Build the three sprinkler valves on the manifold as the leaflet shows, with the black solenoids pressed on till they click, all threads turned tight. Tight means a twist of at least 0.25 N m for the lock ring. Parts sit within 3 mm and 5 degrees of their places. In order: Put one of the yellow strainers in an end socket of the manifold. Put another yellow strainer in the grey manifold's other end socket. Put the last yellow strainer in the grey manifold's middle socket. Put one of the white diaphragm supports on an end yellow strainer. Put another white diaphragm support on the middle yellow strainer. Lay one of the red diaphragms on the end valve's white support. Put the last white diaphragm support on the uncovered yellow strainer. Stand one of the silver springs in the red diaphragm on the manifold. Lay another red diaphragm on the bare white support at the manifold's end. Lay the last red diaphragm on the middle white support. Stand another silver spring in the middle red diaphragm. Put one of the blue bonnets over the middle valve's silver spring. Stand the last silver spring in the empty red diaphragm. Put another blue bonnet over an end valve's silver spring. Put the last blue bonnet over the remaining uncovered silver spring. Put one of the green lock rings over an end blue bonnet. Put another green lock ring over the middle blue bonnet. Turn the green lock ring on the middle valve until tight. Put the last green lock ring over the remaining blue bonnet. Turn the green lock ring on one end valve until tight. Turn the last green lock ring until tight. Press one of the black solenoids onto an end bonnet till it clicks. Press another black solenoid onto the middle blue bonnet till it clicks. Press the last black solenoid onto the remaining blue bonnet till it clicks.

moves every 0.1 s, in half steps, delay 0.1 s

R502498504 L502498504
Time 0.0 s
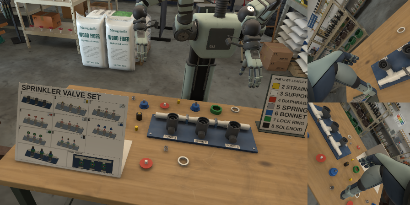C535 R492610505500600499512499401081t513490603i518589604m503590605r489590602e538531536 L601607451500600501488499599080t513510603i518411604m503411605r489410602e638545530

hold
Li501500500r500509501
R502498501 Lm501500500r500536496
Li502500500m502500500r502553473
Lr502543457
Lr502520463
hold
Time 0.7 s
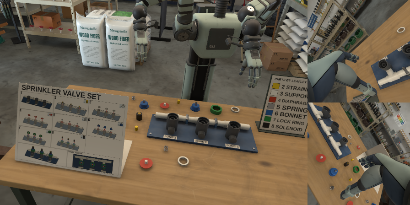C535 R492610505500600499512499401081t513490603i518589604m503590605r489590602e538531536 L601607451500600501488499599080t513510603i520411604m505411605r491466569e638545530

Lr500501494
Lr500499496
Lr500499496
Ri501500500r500491501
Rm501500500r500464495
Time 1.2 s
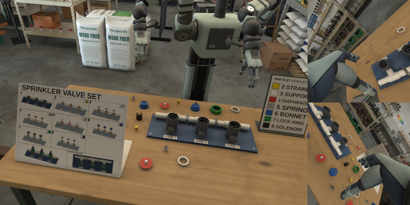C535 R492610505500600499512499401081t513490603i518589604m503590605r489590602e538531536 L601607451500600501488499599080t513511603i520411604m505411605r491466556e638545530

Ri502500500m502500500r502447473
Rr502458456
hold
Rr501496482
Rr500499494
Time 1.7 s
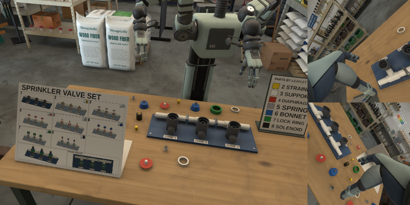C535 R492610505500600499512499401081t513489603i520589604m505590605r491534561e538531536 L601607451500600501488499599080t513511603i520411604m505411605r491466555e638545530

Rr500500496
R502494504r500501497 L502494501
R502482504e499484497 L502482501e498486496
R501466503e498468496 L502466504e499468497
R501454503e500458500 L502454504e498458499
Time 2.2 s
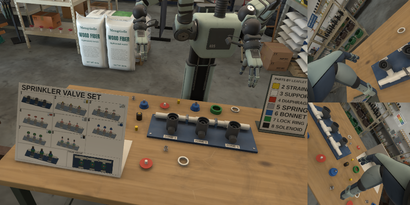C535 R492607505500600499512499401081t513489603i520589604m505590605r492534556e538527537 L601604451500600501488499599080t513511603i520411604m505411605r491466555e638541530

R502444504e504456505 L502446504e496458502
R503448502e503458502 L502450504e497460501
R503456502e499460497 L502456504e497462498
R502458501e498460496 L502458501e497462498
R501460503e498460496 L502460501e498462496
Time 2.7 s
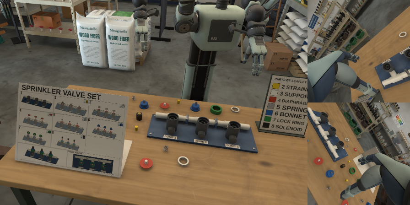C535 R492594505500600499512499401081t513489603i520589604m505590605r492534556e539515537 L601591451500600501488499599080t513511603i520411604m505411605r491466555e637529531

R502460504e499460497 L502460504e499462497
R502460504e498462496 L502460504e499462497
R502468504e495464492 L502470504e500464496
Re495480492 L502486504e499480494
hold
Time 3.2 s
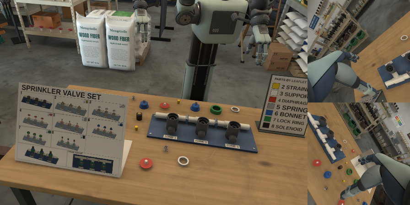C535 R492584505500600499512499401081t513489603i520589604m505590605r492534556e538505536 L601582451500600501488499599080t513511603i520411604m505411605r491466555e638520530

hold
R502496501
hold
hold
B500496501
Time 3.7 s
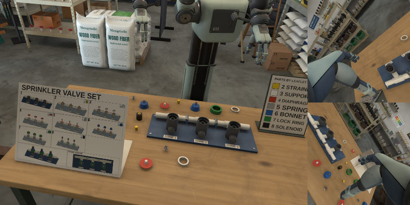C535 R492585505500600499512499401081t513489603i520589604m505590605r492534556e538506536 L601582451500600501488499599080t513511603i520411604m505411605r491466555e638520530

B501490504
B502482507
B502474510
B503466512
B504460514
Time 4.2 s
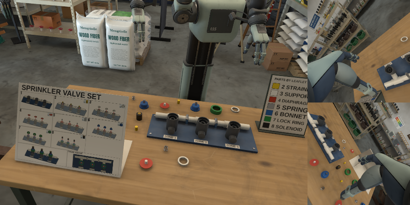C535 R486584500500600499515499401081t513489603i520589604m505590605r492534556e528506532 L596582449500600501485499599080t513511603i520411604m505411605r491466555e628520529

B504454516
B504449519
B505446520
B506444521
B506442521
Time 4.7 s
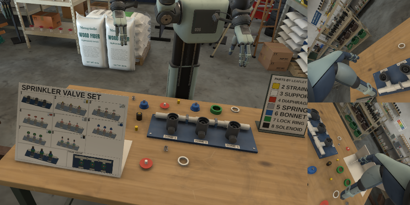C535 R465585487500600499521499402081t513489603i520589604m505590605r492534556e506506521 L579582444500600501479499598080t513511603i520411604m505411605r491466555e606520526

B505441521
B505442521
B505444521
B505447520
L505498503 B505451518
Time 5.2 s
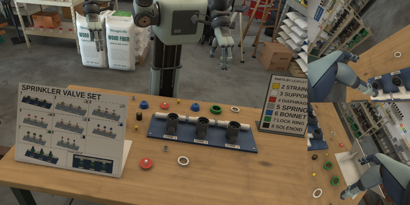C535 R443585470500600500529499404081t513489603i520589604m505590605r492534556e481506508 L560582436500600501471499596080t513511603i520411604m505411605r491466555e581520520

B504456516
B503461514
B503468512
B502475509
B501483506
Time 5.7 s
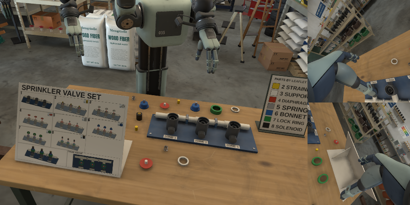C535 R429585457501600500534499406081t513489603i520589604m505590605r492534556e467506498 L547582429500600501466499594080t513511603i520411604m505411605r491466555e565520515

B501491503
hold
hold
hold
hold
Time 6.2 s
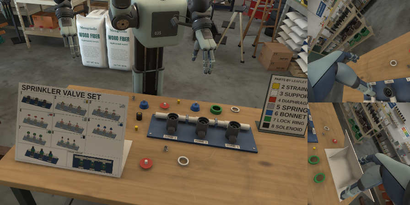C535 R428584455500600499535499406081t513489603i520589604m505590605r492534556e465506497 L547582428500600501465499594080t513511603i520411604m505411605r491466555e563520514

hold
hold
hold
hold
hold
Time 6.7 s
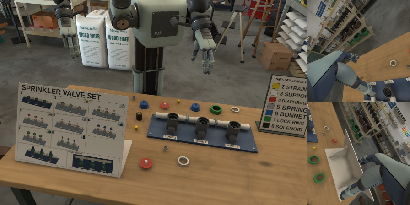C535 R427585455500600500535499406081t513489603i520589604m505590605r492534556e465506496 L546582428500600501465499594080t513511603i520411604m505411605r491466555e563520514

hold
R506508506500496500500t500503501i500494501m500497500 L499510513498504499500t500497501i500506501m500503500
R511522509500490500500t500507501i500490501m500493500e490500501 L498522527497512501500t500493501i500510501m500507500
R522542514500480500500t500510501i500489501m500490500e479500499 L501542545499522502500t500490501i500511501m500510500
R533558518500470500500t500511500i500490500m500489500e474508484 L502560562500528500500t500489500i500510500m500511500
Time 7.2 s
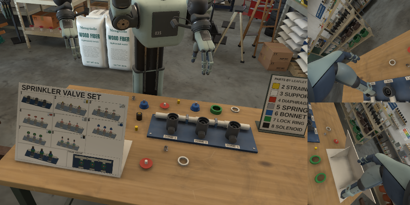C535 R429588455500600500540500408076t513494604i520581605m505585605r492534556e462506497 L545586431500600500471500596075t513506604i520419605m505415605r491466555e570519516

R541568521500464500500t500510500i500490500m500489500e474520465 L499574574500534500500t500490500i500510500m500511500
R541574521500464500500t500510500i500490500m500489500 L497578578500538500500t500490500i500510500m500511500
R541576521500462500500t500511500i500489500m500489500 L497580578502538501500t500489500i500511500m500511500
R540576522500462500500t500511500i500489500m500489500e465528462 L497580578502538501500t500489500i500511500m500511500
R539576524500462500500t500511500i500495500m500490500e461528469 L497578578501538503500t500489500i500505500m500510500
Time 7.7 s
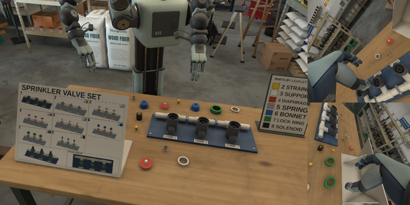C535 R440608460500600500568500427043t513511605i520564606m505567605r492534556e454512486 L545607451500600500504500600042t513489605i520436606m505433605r491466555e586521519

R539576524500462500500t500503500i500496500m500495500 L498580581500538500500t500497500i500504500m500505500
R540576522500462500500t500503500m500496500 L498580581500538500500t500497500m500503500
R541576521500462500500t500501500m500499500 L498578576500536500500t500499500
R541576521500464500500t500506499i500496499m500497499r500500499 L498578576502536501500t500494499i500504499m500503499r500500499
R540574522500464500500t500502500i500499500m500499500 L498578576502538501500t500498500i500501500m500501500r500500501
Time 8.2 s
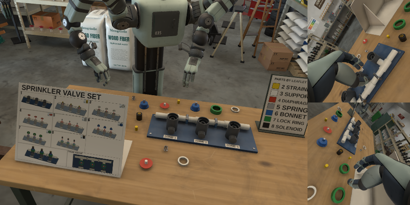C535 R450630466500600500590500456028t513518605i520559606m505559605r492534556e448526474 L544629472500600500539500592028t513482605i520441606m505441605r491466555e599532516

R540574522500462500500t500501500i500501500 L497580578499538502500t500499500i500499500r500500501e558582489
R540574522500462500500 L497578578499538502500e555592494
R539572521500464500500i500501500 L498574572500536500500i500499500e548588499
R533566518498468499500 L500568566500534500500
R524546515498478499500 L497550550500524500500
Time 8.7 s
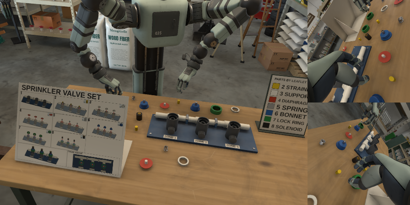C535 R461651471500600500599500489026t513520604i520559605m505558605r492534555e450544463 L543650491500600500568500573026t513480604i520441605m505441605r491466556e612554515

R514528511500486500500 L499530532498516499500
R507512507 L500514516
hold
hold
hold
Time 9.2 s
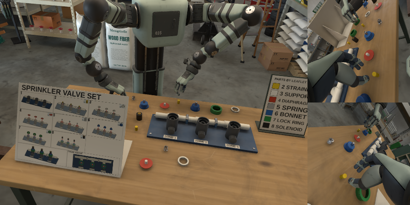C535 R464656472501600500600499498026t513520604i520559605m505558605r492534555e451547461 L542656497500600500575500566026t513480604i520441605m505441605r491466556e614559515

hold
hold
R501496503 L501498503
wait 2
L501498503
hold
R501502503 L501502503
R500516504 L500518504
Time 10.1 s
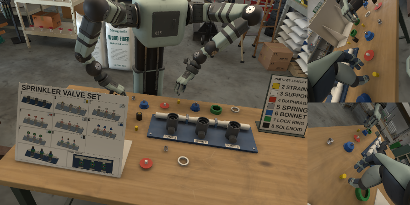C535 R464656472501600500600499498026t513520604i520559605m505558605r492534555e451547461 L542656497500600500575500566026t513480604i520441605m505441605r491466556e614559515

R499534506 L500536507
R499546506 L500548507
R500548504t500502500i500498500m500498500 L500550504t500498500i500502500m500502500
R501538503t500505500i500495500m500495500 L499540502t500495500i500505500m500505500
R501524503i500495500m500495500 L499526502i500505500m500505500
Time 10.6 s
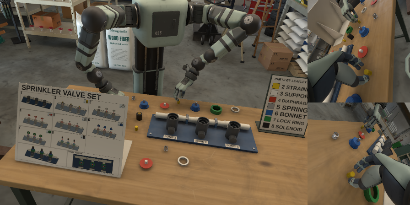C535 R464667473501600500600499498022t513522604i520557605m505556605r492534555e448558459 L542668498500600500575500566022t513478604i520443605m505443605r491466556e614571514

R501510503t500505500i500494500m500495500 L501512503t500496500i500506500m500505500
Rt500504500i500494500m500495500 Lt500496500i500506500m500505500
Rt500504500i500494500m500495500 Lt500496500i500506500m500505500
Rt500504500i500494500m500495500 Lt500496500i500506500m500505500
Rt500501500i500494500m500494500 Li500506500m500505500
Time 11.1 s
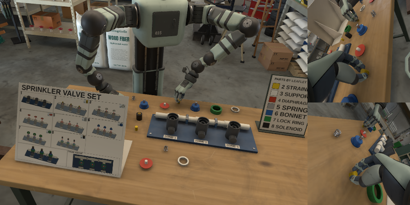C535 R464669473501600500600499498009t513527605i520549606m505549606r492534555e448559459 L542669498500600500575500566009t513473605i520451606m505451606r491466556e614572514

Rt500503499i500498499m500498499 Lt500497499i500502499m500501499
Rt501510497i499497498m500497498r500500499 Lt501491497i499503498m500503498r500500498
Rt501516494i498495497m500496496r500500497 Lt501485495i498505497m500505497
R501500503t501516495m500494497 Lt501485495i498507497m500506497r500500497
Ri498492497 Lm499507496
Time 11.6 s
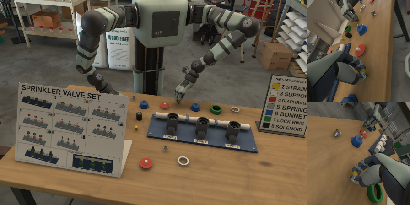C535 R464669473501600500600499498006t513529604i520548605m505548605r492534553e448560459 L542669498500600500575500566006t513471604i520453605m506452605r491466554e614572514

Rt501513496m499493497r500500498 Lm499507497r500500498
Rr500500498 Lr500500498
R501496503r500500498 L501498503r500500498
R501486503 L501486503
R502470501r500501498 L502470501r500499498
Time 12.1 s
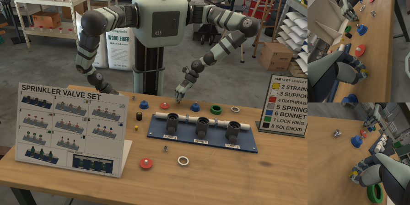C535 R464668473501600500600499498006t513529604i520548605m505548605r492534550e448558459 L542668498500600500575500566006t513471604i520453605m505452605r491466551e614571514

R514452497 L510452492
R530440490e544440508 L522442479
R557444476r500501498e562442510 L542448455r500499498
R580456465 L559462435e520452533
R592464458 L568468424
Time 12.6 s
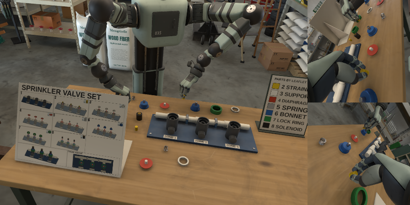C535 R475654468501600500600499498006t513529604i520548605m505548605r492536547e460544461 L550656488500600500575500566006t513471604i520453605m505452605r491465548e617556519

R593466456 L569468422
R592466458 L566468423
R590466461 L565470425
R591464459497500501500 L566468423
R592464458 L567468421
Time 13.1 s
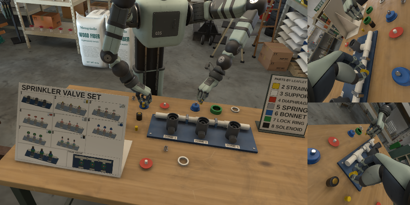C535 R501645456500600500600500498006t513529604i520548605m505548605r492536547e478534468 L569647467500600500575500566006t513471604i520453605m505452605r491464548e618550523

R592464458 L566468423
R589466458 L564470422
R585468461 L564470422e487518476
R576470464 L563470424
R555476475 L560470429498502499500
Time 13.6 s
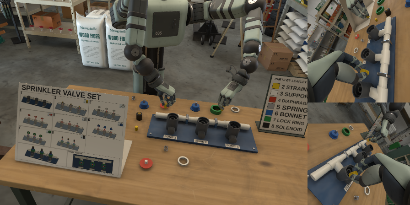C535 R525636445500600500600500498006t513529604i520548605m505548605r492536547e489531474 L588640445499600501575500567006t513471604i520453605m505452605r491464548e615551519

R533486485 L554472435
R513492494 L538480453
L521486470
R498498503 L507492488
L503496499
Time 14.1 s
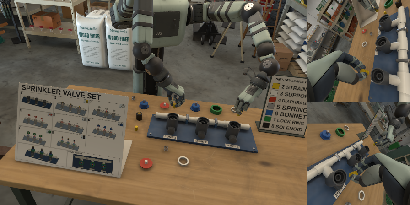C535 R529635442500600500600500498006t513529604i520548605m505548605r492536547e491531475 L597635433500600500575500566006t513471604i520453605m505452605r491464548e611556513

hold
hold
hold
hold
R496500502 L496498502
R494500501 L495498504
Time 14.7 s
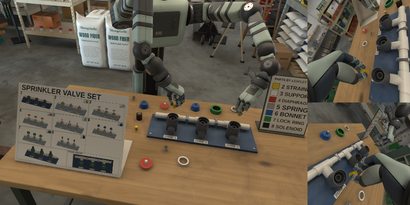C535 R529635442500600500600500498006t513529604i520548605m505548605r492536547e491531475 L597635433500600500575500566006t513471604i520453605m505452605r491464548e611556513

hold
hold
hold
R500526507 L496526502
R501552510 L493556503
R500568507t500513495r500501500 L496574502
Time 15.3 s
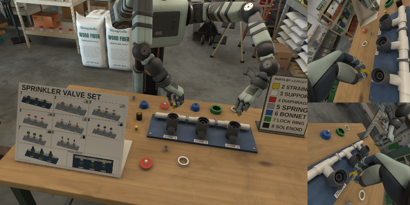C535 R529639443500600500600500498006t513529604i520548605m505548605r492536547e492535473 L597639434500600500575500566006t513471604i520453605m505452605r491464548e610559512

R500568504 L497572501
R498550503 L497552501
R498528503t500510497i499494498m500495498 L498528503t501490497i499505498m500505498r500499499
R498512503t500503499i500498499m500498499 L497510505t500497499i500502499m500502499r500500499
Rt500499500i500501500m500501500 L498504503t500501500i500499500m500499500r500501500
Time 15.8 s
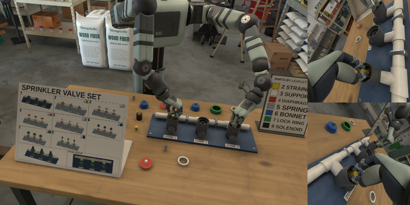C535 R529652444500600500600500498006t512529604i520548605m504548605r492537547e493544468 L596653434500600500575500566006t513471604i520453605m505452605r491464547e609567510

Lr500501501
Ri500501500m500501500 Li500499500m500499500r500500501
Rt501500500i500501500m500502500 L499498502t500501500i500499500m500498500
Rt500498500i500503500m500504500 Lt500502500i500497500m500496500
Rm500505501 Lm500496500
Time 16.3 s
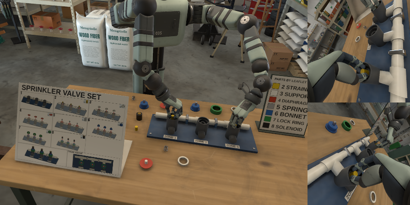C535 R529652444500600500600500498010t513527604i520550605m504548605r492537547e493544468 L597654434500600500575500566010t513474604i520451605m505451605r491465548e609568509

Lm500496501
Rm500505501 Lt500499500m500496501
R499480502m500505501
R499448502 Lm500496502
R499446502t500496500i500505500m500504501r500499502
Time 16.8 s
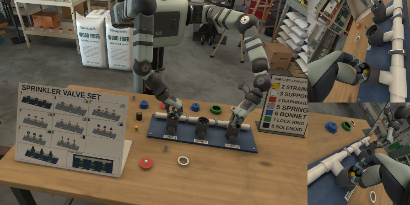C535 R529649444500600500600500498015t512525604i520552606m505554605r492537547e492540470 L597654434500600500575500566012t513474604i520449605m505450604r491465548e609568510

R499472502t500493500i500508500m500506500r500498505 Lm499495502
Rt500490500i500511500m500508500r500498505
Rt500489500i500511500m501510500r500498505
Rt500488500i500511500m501511500r500499504
Rt500489500i500510500m500510500 Lm500495502
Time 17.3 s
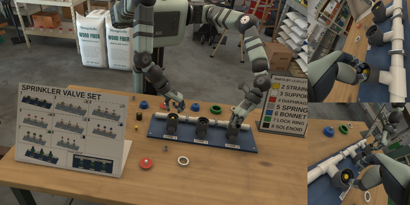C535 R529644444500600500600500498038t512514604i520565606m505565606r492534553e492538471 L597653434500600500575500566012t513474604i520449605m504449605r491465548e609568510

Rt501493500m500507500
Rr500500501
hold
hold
Lm500495502
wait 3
Lm500494502
hold
hold
R497486501t500503500i500499500m500498500 L497486501
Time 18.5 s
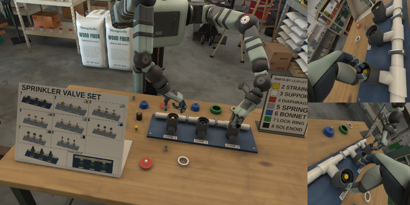C535 R530644444500600500600500498055t513505604i520573606m505573606r492534555e492538471 L597653434500600500575500566012t513474604i520449605m505449605r491465548e609568510

R493474500t500507500i500496500m500494500 L496470502
R480464502t500510500i500492500m500491500 L498448508
R463464503t500511500i500490500m500489500 L495434520t500501500i500498500m500501499r500501503
R440482503t500509500i500490500m500494500 L491444541t500505500i500494500m501499498r500501504
R417506501t500503500i500495500m500494500 L488468561t500508500i500491500m501495499r500501505e532460543
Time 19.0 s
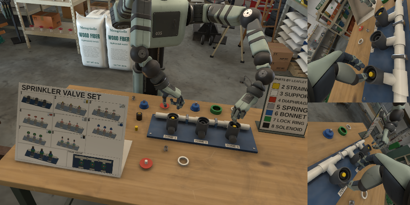C535 R524637443500600499600500498035t513516604i520564606m505563606r492534555e487531473 L596642436500600499575500566016t513474604i520447605m505444606r491465549e612556514

R402524499t500503500i500496500 L486498580t500511500i500489500m500492499r500501504
R400530499i500497499m500497499 L486518592t500511500i500489500m500490500r500500503
R402534499t499500500i500499500m500499500 L494528597t500512500i500489500m500489500r500500502
R410538501t500501500 L505530595t500510500i500491500m500491500
R431548502 L520532590
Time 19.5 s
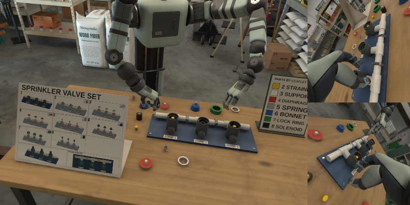C535 R498644443500600500600500498026t513519605i520559605m505558605r492534555e473537465 L594645459500600499575500566046t513490605i520431605m505431605r491466555e623551530

R455556501t500501500 L537532581
R477548500 L557532575e532518555
R493532500 L570530569e529522555
R499516502500500500500 L573530564
L569526556
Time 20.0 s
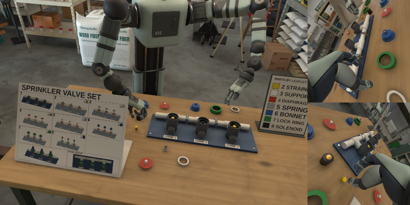C535 R490656442500600500600500498026t513520605i520559606m505558606r492534555e468547461 L607653480500600500575500566054t513494605i520427605m505427605r491466555e631555545

L551518543
L531510526
L512504512
L502500504
hold
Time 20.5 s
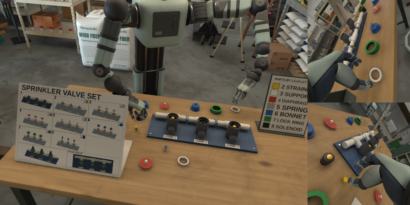C535 R490656442500600500600500498026t513520605i520559606m505558606r492534555e468547461 L617657488500600500575500566054t513494605i520427605m505427605r491466555e633556550

L499498502500498500500
hold
L497498501
hold
hold
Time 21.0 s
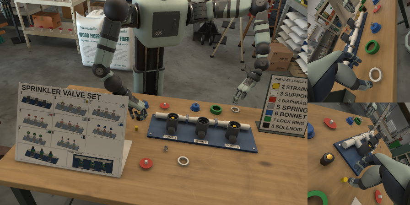C535 R490656442500600500600500498026t513520605i520559606m505558606r492534555e468547461 L617657488499600500575500566054t513494605i520427605m505427605r491466555e633556550

L498498499
hold
hold
hold
R492518498 L496518502
R488536493 L495542504
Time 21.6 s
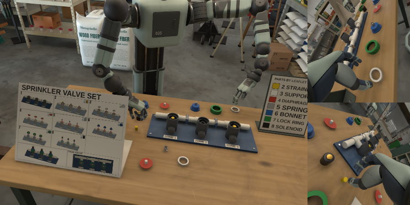C535 R489657442500600500600500498026t513520605i520559606m505558606r492534555e468548460 L617659488500600500575500566054t513494605i520427605m505427605r491466555e633557549

R491546492 L496556502
R496548495t500502500i500497500m500497500 L497558501t500498500i500502500m500502500
R497538501t500505500i500494500m500494500 L496546502t500494500i500505500m500505500
R496524502i500494500 L498528503i500505500
R498510503t500505500i500494500m500494500 L498512503t500495500i500505500m500505500
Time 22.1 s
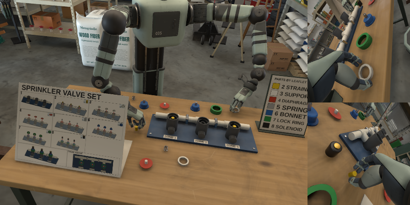C535 R488668441500600500600500498017t513524605i520554606m505554606r492534555e466558457 L617672488500600500575500566046t513490605i520431605m505431605r491466555e633566543

Rt500504500i500494500m500494500 Lt500500499i500501500m500501500
Rt500504500i500494500m500494500 Lt500495500i500503500m500502500
Rt500505500i500493500m500494500 Lt500499500i500501500
Rt499500500i500493499m500499499 Lt500498500
Rt500505498i499497498m500497498 Lt500494499i499503499m500503499r500500499
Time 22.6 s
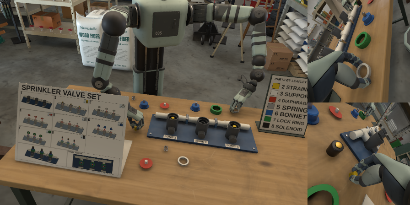C535 R488669441500600500600500498008t513526605i521546606m505548606r492534555e466559457 L617673488500600500575500566041t513488604i520434605m505434605r491466555e633566543

Rt501511496i499497498m500495497r500500498 Lt501488498i499506499m500506498r500500497
Rt502513496 Lt501487498i499507499
Ri499496499r500500497 Lm500506499
Rt501510497i498495498m499494497 Lt500489499r500500498
Rr500500498 Lt500491499i500506500m500505500r500500498
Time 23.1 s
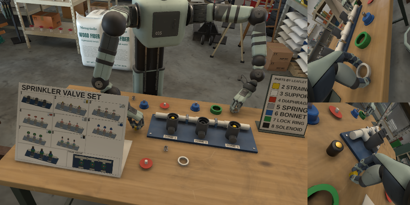C535 R488669441500600500600500498006t513528604i520547606m505548606r492534553e466559457 L617673488500600500575500566038t513486604i520435605m505435605r491466552e633566543

Rt500510497r500500498 Lt500495500i500503500m500502500r500500498
Lt500496500i500502500r500499498
Rm500495498r500500498 Lt500496500
Lm500501500r500499500
Rr500501498 L501498503t500497500i500501500r500500501
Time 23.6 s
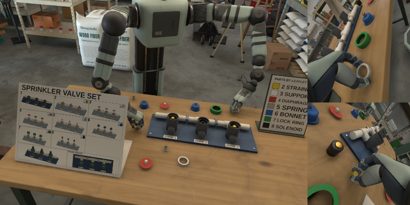C535 R488669441500600500600500498006t513528604i520547605m505547605r492534550e466559457 L617672488500600500575500566039t512487605i520435605m505435605r491465549e633566543

Lr500500502
hold
Rr500501499 Lr500501502
hold
R499492502 L499492502
R499478502r500501499 L499480502
R500454500 L494462499
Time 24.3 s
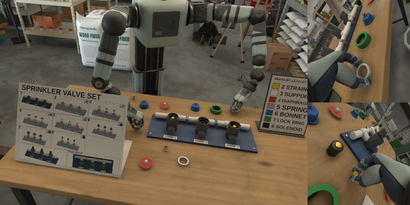C535 R488667441500600500600500498006t513528604i520547605m505547605r492535548e466557458 L617671488500600500575500566040t512487605i520435605m505435605r491466552e633565544

R502428501e514440516 L485444493
R509414501 L468440480e496466502
R522416502 L444448461e490476482
R541428502 L431458448
R559444499 L426460441
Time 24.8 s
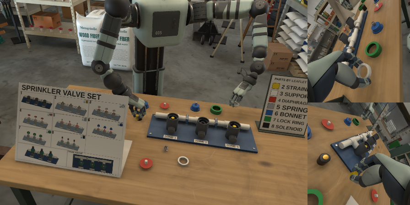C535 R492648441500600499600500498006t513528604i520547605m505547605r492536547e472539464 L608658482500600500575500566040t512487605i520435605m505435605r491466552e631557542

R577460498 L434462436
R591474497 L446462434
R602482499 L461462429
R608486500 L476460424
R609486499 L491462419
